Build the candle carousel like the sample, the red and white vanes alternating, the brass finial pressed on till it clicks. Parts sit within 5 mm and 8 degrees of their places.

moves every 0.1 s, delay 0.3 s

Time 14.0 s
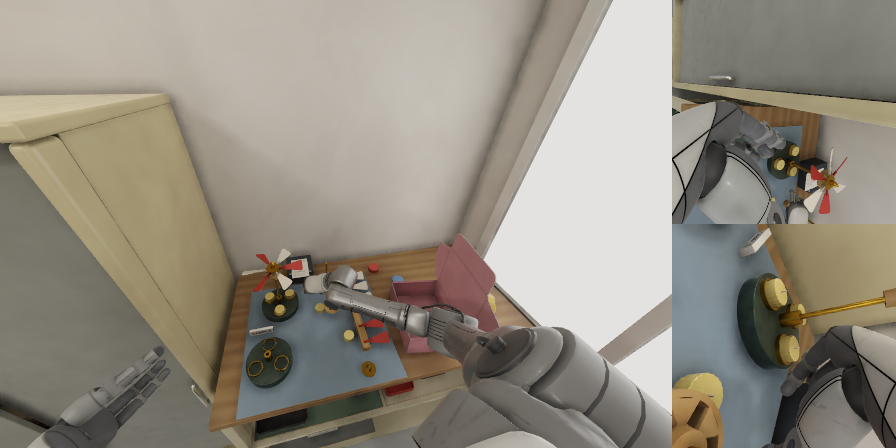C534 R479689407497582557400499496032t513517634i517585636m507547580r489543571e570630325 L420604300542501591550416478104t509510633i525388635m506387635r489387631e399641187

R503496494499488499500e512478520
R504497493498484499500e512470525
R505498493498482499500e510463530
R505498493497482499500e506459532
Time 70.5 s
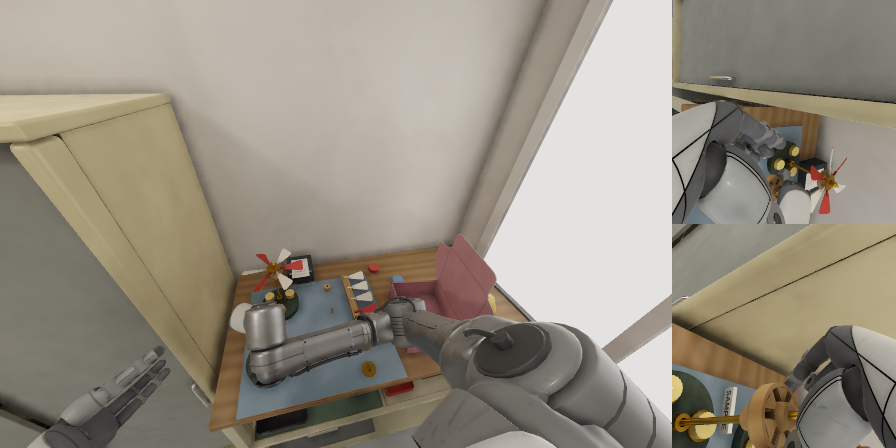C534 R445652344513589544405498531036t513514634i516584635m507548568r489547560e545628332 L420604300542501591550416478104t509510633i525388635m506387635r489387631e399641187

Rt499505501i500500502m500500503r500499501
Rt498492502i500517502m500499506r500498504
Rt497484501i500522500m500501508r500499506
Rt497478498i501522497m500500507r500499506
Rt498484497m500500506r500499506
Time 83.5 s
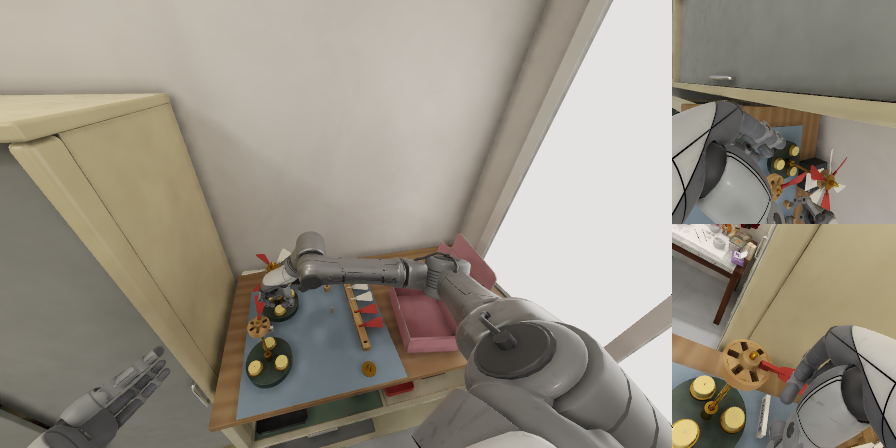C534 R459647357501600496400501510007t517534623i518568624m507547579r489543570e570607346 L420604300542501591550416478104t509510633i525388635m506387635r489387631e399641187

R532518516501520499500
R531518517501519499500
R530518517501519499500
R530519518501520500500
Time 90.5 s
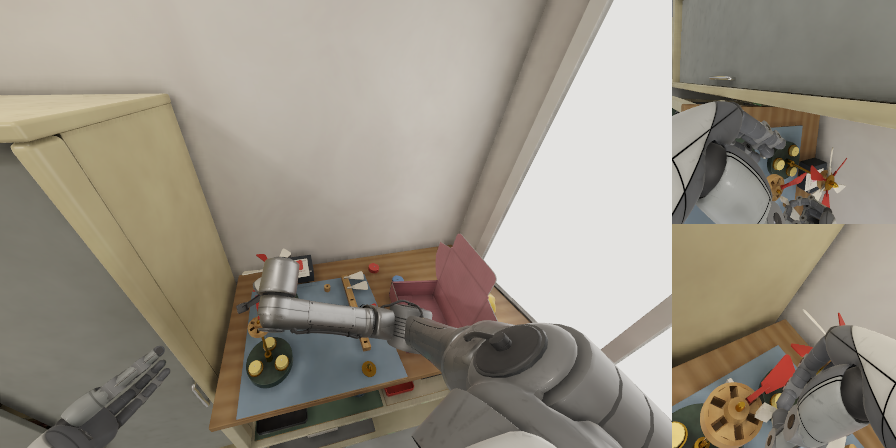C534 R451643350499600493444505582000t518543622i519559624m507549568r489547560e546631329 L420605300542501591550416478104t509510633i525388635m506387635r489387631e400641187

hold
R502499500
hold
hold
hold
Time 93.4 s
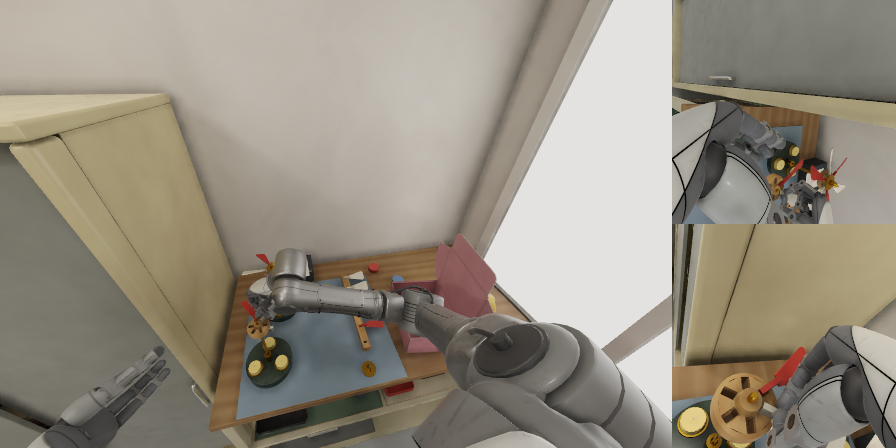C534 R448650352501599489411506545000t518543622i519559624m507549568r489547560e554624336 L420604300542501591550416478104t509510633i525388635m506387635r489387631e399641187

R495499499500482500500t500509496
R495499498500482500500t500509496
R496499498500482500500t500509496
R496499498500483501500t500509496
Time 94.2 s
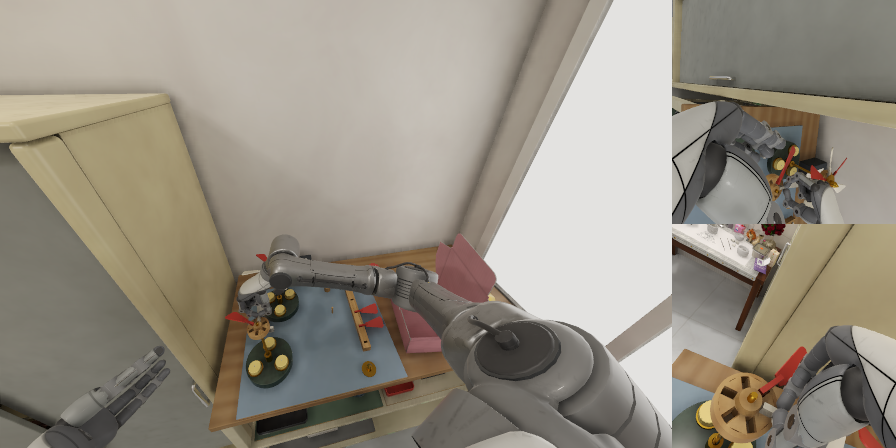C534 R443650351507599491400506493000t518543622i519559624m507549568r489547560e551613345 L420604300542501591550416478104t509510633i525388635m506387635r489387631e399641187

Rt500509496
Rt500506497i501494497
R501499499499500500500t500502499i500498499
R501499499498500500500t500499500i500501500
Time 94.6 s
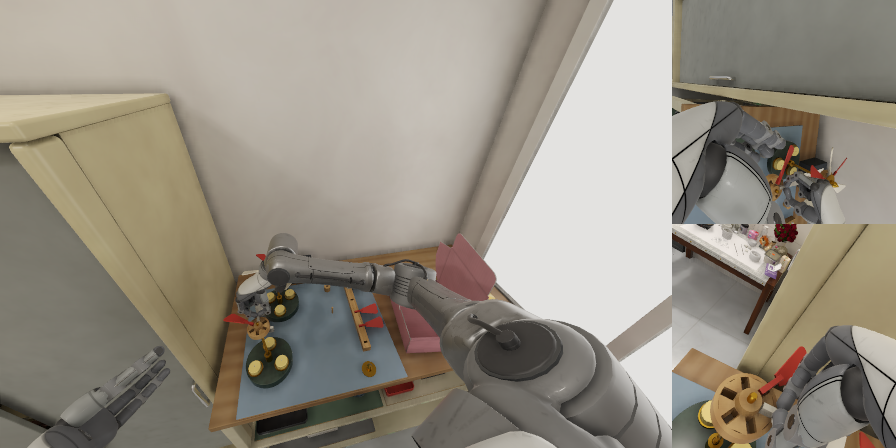C534 R443650351507599491401506489000t518543622i519559624m507549568r489547560e549612346 L420604300542501591550416478104t509510633i525388635m506387635r489387631e399641187

R501499499498500500500
R501498500498500500500t500499500i500502500
R500491499500500500500t499496500i499503500m500499504r500498504
R502485499503500500500t499493500i499506500m500499506r500497507
R511485501503501500500t499493500i499506500m500499505r500497507
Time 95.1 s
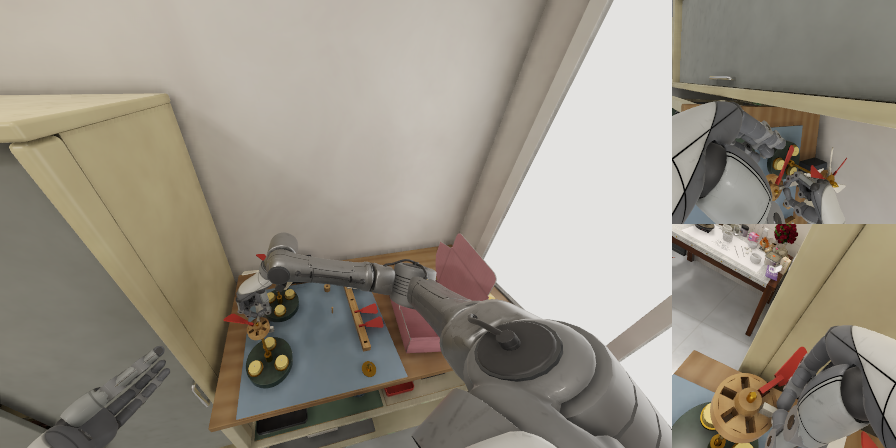C534 R443650351507599489401506489000t518543622i519560624m507549568r489547560e549612346 L420604300542501591550416478104t509510633i525388635m506387635r489387631e399641187

R521491504501504500500m500499507r500499506
R530501507501510500500r500500504
R535509509501515500500m500500505r500500503
R537513509501518500500
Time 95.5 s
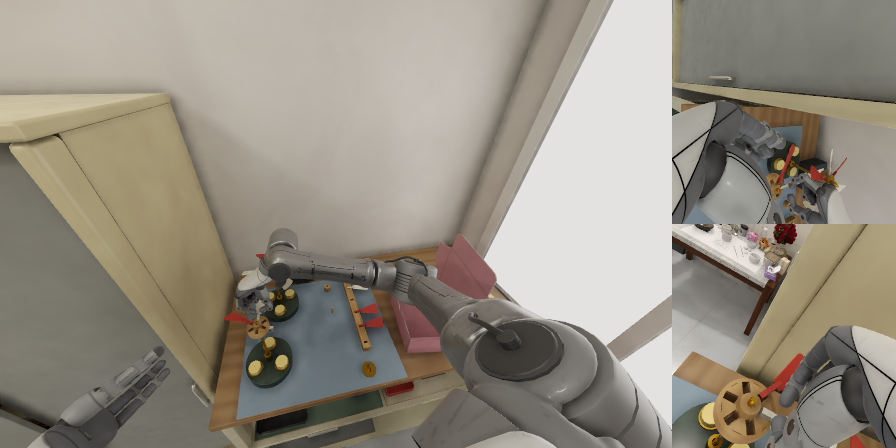C534 R445645351507599491401506489004t517536622i518565624m507548573r489544567e551610347 L420604300542501591550416478104t509510633i525388635m506387635r489387631e400641187

R535515508502519500500m500500502
R534516507502520499500
R533517507502519499500
R532517508502519499500
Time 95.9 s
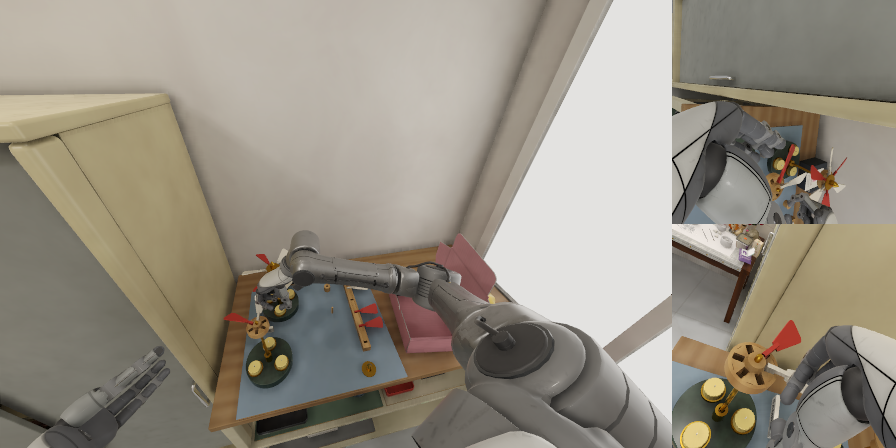C534 R458648355505599491401506509006t517535622i518567624m507547579r489543571e565613343 L420604300542501591550416478104t509510633i525388635m506387635r489387631e399641187

R532517508502519500500
R532518507502519500500
R532519506502519499500
R532518507502519499500
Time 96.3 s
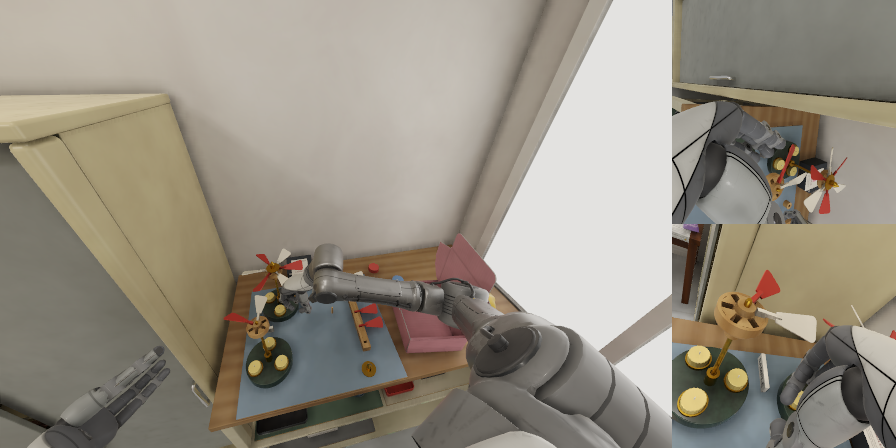C534 R472655359503600492407506537006t517534622i518567624m507546580r489543571e578618334 L420604300542501591550416478104t509510633i525388635m506387635r489387631e399641187

R532518507502519499500
R531519507502519499500
R531519507502519499500
R531519507502519499500
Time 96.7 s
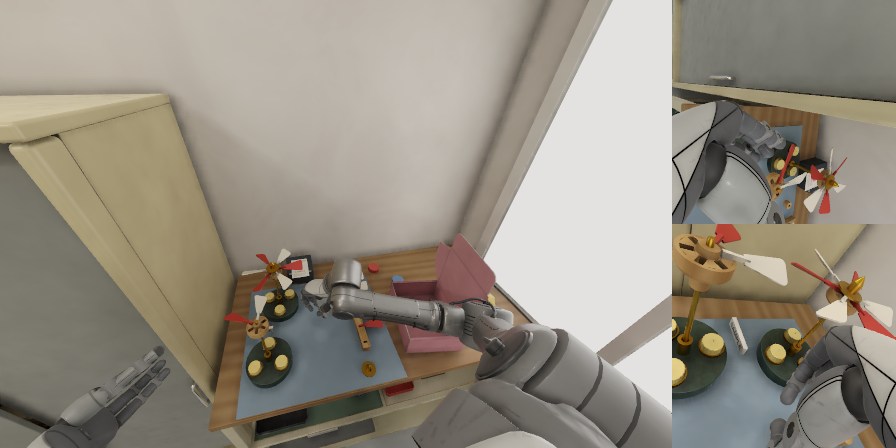C534 R485663362501600493422505562006t517534622i518567624m507546580r489543571e588623323 L420604300542501591550416478104t509510633i525388635m506387635r489387631e399641187

R531520507502519500500
R530520507502519500500
R530520507502519499500
R530520507502519499500
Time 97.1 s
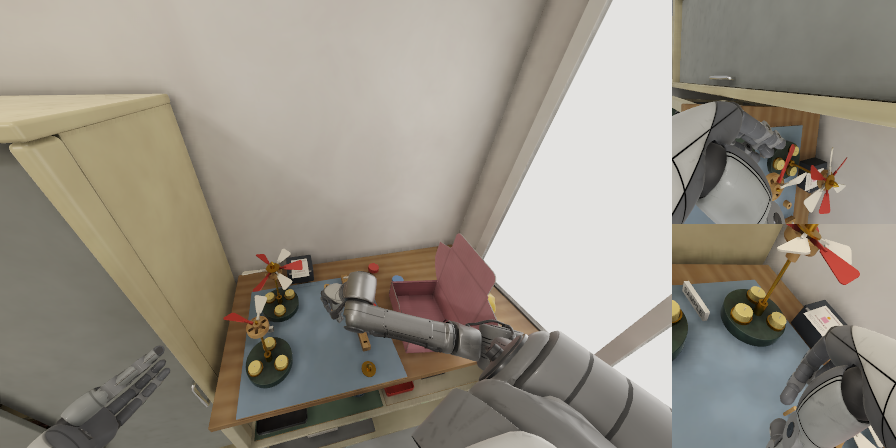C534 R499671366500600495442504581006t517534622i518567624m507546580r489543571e594629311 L420604300542501591550416478104t509510633i525388635m506387635r489387631e399641187

R530521507502519499500
R532523507502518499500
R532524507502516499500
R526522506502511499500
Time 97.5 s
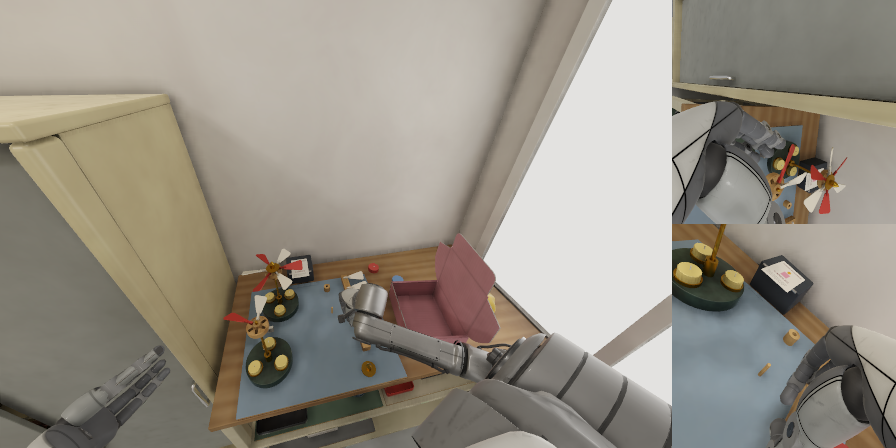C534 R512679370499600497467502594006t517534622i518567624m507546580r489543571e596634300 L420604300542501591550416478104t509510633i525388635m506387635r489387631e399641187

R517517504
R508509502
R502502500500500500500
hold
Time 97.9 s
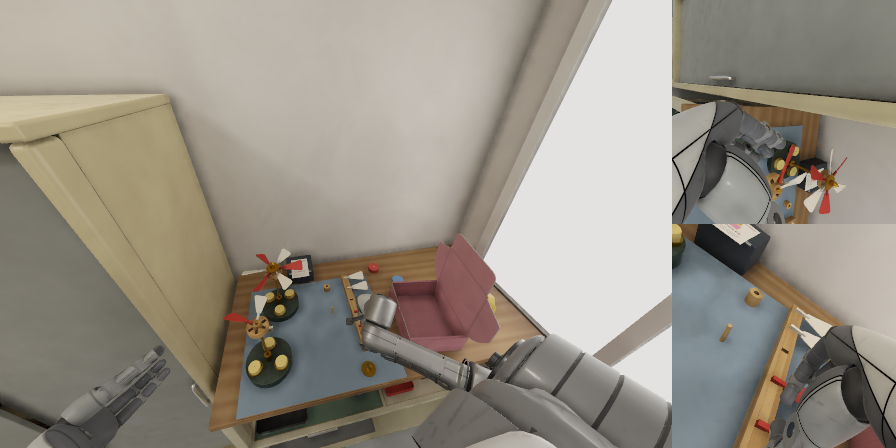C534 R525689373500600500489500599006t517534622i518567624m507546580r489543571e596637291 L420604300542501591550416478104t509510633i525388635m506387635r489387631e399641188

R500499499
hold
hold
hold
R499499499
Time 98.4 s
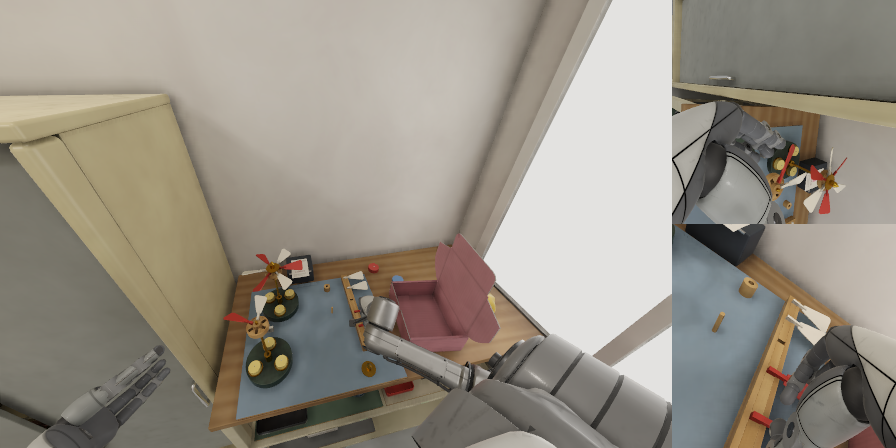C534 R527692374500600500490500599006t517534622i518567624m507546580r489543571e596637290 L420604300542501591550416478104t509510633i525388635m506387635r489387631e399641188

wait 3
R500506499
R501513499500501500500
R501514499e497503498
R500511499e498502499
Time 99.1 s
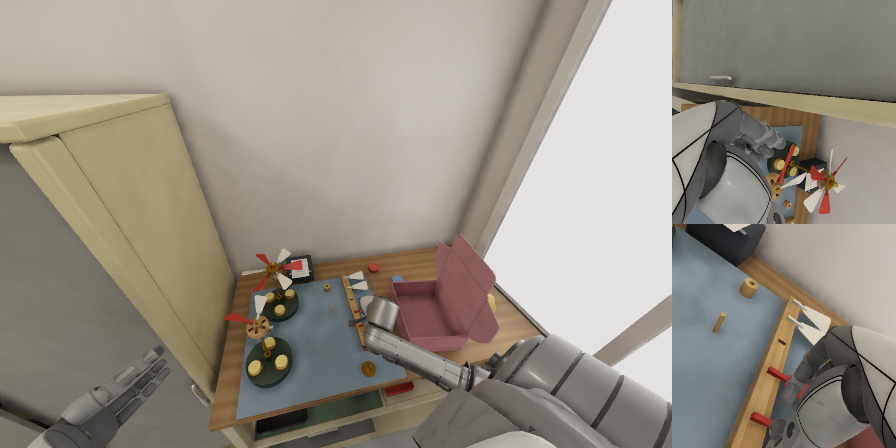C534 R526692373500600500490500599006t517534622i518567624m507546580r489543571e596637290 L420604300542501591550416478104t509510633i525388635m506387635r489387631e399641187

R500506499e499501500
hold
hold
hold
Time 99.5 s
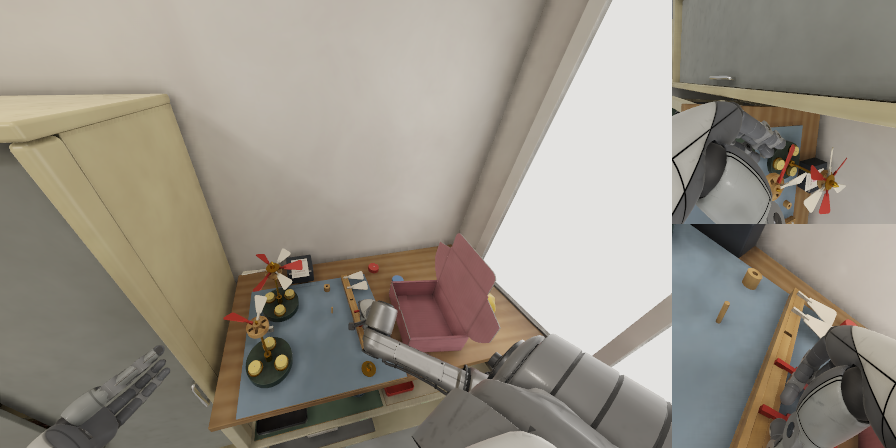C534 R527697374500600500490500600006t517534622i518567624m507546580r489543571e595638289 L420604300542501591550416478104t509510633i525388635m506387635r489387631e399641188

Rt501504500i501496500
Rt501505500i501494500
Rt501505500
Rt501505500i500494500
Rt501505500i501494500
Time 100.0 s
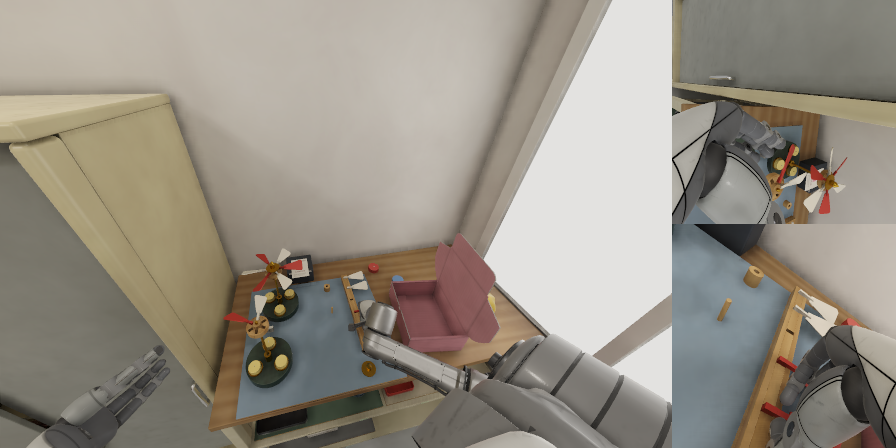C534 R527698373500600500490500600003t517536622i519565624m507546580r489543571e595638289 L420604300542501591550416478104t509510633i525388635m506387635r489387631e399641188

Rt501505500i501494499
Rt500501500i500498499
Rt500504498i500496497m500501499r500500499
Rt501505497i501495497m500500497r500500497
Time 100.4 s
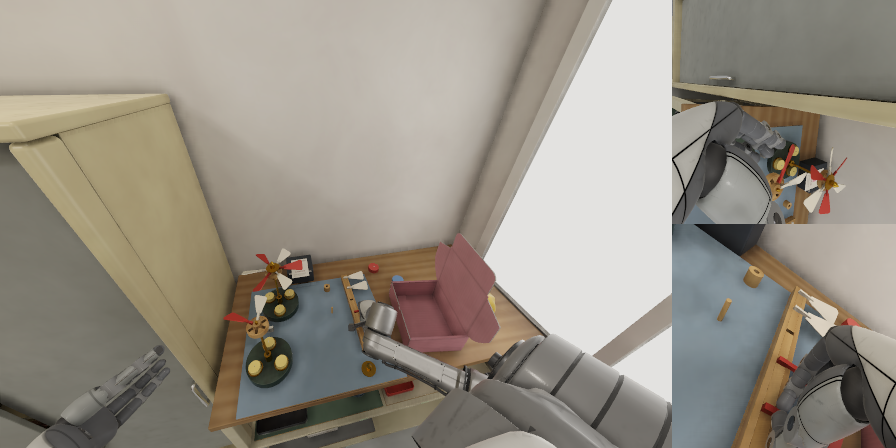C534 R527698373500600500490500600000t518542623i519559625m507546580r489543571e595638289 L420604300542501591550416478104t509510633i525388635m506387635r489387631e399641188

Rt501506498i501495498m500500496
Ri501494498r500500497
R500497499t501507498i501493497m500500497r500500497
R500493499t501508497m500500497r500500497
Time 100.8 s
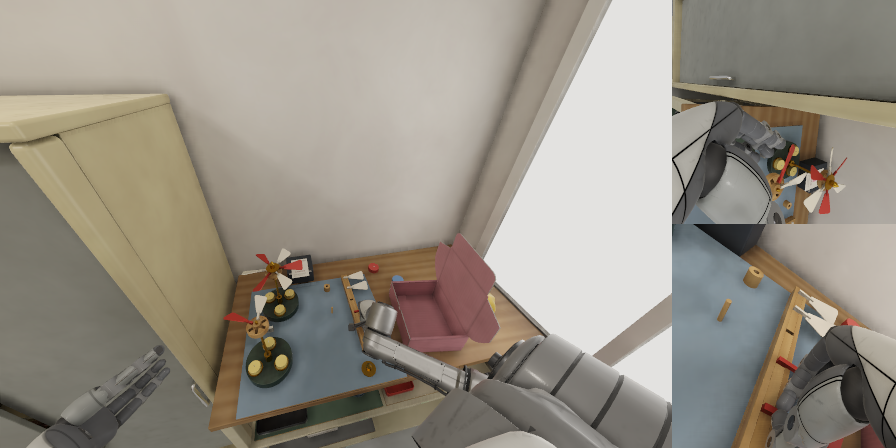C534 R527698374500600500490500600000t518542622i519558624m507547578r489543569e595638289 L420604300542501591550416478104t509510633i525388635m506387635r489387631e399641188

R500487499t501509496i501491495m500500497r500500497
R500483499t501509496m500500497r500501497
R496479498500499500500
R488472495500498500500t501509496m500500497r500501498
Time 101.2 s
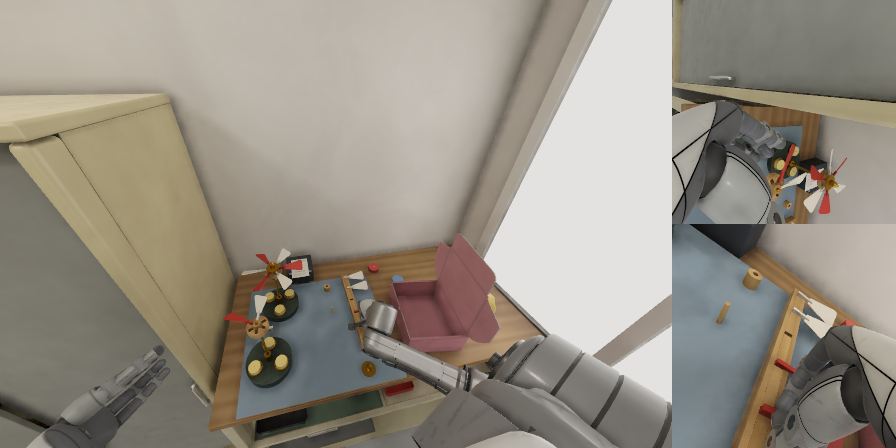C534 R526696373500600500490500600000t518542623i519558624m507547574r489543565e595638289 L420604300542501591550416478104t509510633i525388635m506387635r489387631e399641188

R477467492500496500500
R466465489499494500500t501509496m500501498r500501498e489500519
R459465487499492500500e483501523
R456467486499491500500e478502524
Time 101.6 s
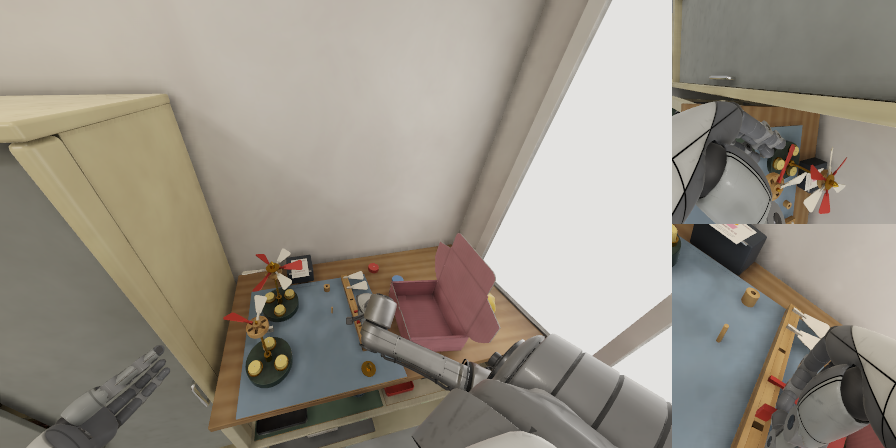C534 R523686372500600500488500599000t518542623i519558624m507547570r489545562e596637291 L420604300542501591550416478104t509510633i525388635m506387635r489387631e399641188

R455469485499490500500t501509496i502492496m500501499r500501499
R455470485499491500500
R454471485498491500500
R453471485498491500500
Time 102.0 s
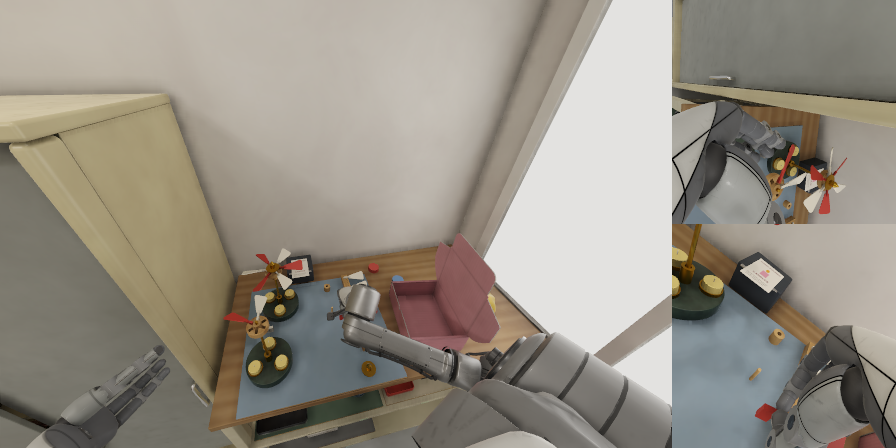C534 R506672367500600499477501597000t518542623i519558624m507548569r489545561e589638299 L420604300542501591550416478104t509510633i525388635m506387635r489387631e399641188

R453472485499491500500
R453472485499491500500e459497525
R454473485499491500500
R454473484499490500500
